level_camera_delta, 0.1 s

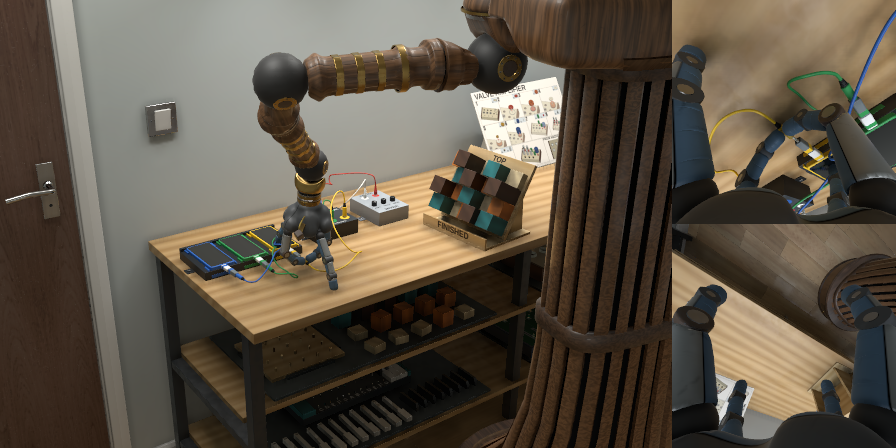R 884 654 2239, 0 100 0, -93 0 -38, 195, tips 0 -110 179, 109 0 179, 0 109 179, -109 0 179. L -88 915 1887, -8 99 11, -82 0 -57, 2, tips 0 11 163, 130 0 169, 1 -11 163, -128 1 171. Base. Camera 938, 0 39 92, 100 1 0

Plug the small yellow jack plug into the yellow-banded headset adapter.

R500500500500500500500t500500500i500500500m500500500r500500500 L499504501500500500498t500498498i497500502m499504498r500500500 B500500500
